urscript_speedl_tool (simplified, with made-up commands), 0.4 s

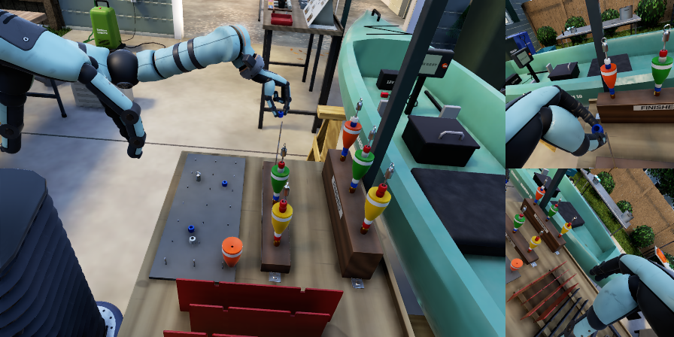R -141 170 232, 0 100 0, 99 0 14, 81, tips 13 -10 103, 18 89 104, 3 90 105. L 100 402 726, 23 87 -44, -88 0 -47, 4, tips 13 -26 104, 14 -49 105, 6 -38 52. Base. Camera 616, 5 63 77, 100 -7 0

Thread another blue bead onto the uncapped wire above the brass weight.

right: speedl(in_tool([-0.002, 0.001, 0.001, 0.00, 0.00, 0.00]), a=5)
right: rq_move(0)
right: set_thumb([0.000, 0.000, 0.000])
right: set_index([0.000, 0.000, 0.000])
right: set_middle([0.000, 0.000, 0.000])
left: speedl(in_tool([0.007, -0.002, 0.031, 0.00, 0.00, 0.00]), a=5)
left: rq_move(255)
left: set_thumb([0.000, 0.000, 0.000])
left: set_index([0.000, 0.000, 0.000])
left: set_middle([0.000, 0.000, 0.000])
set_base([0.000, 0.000, 0.000])
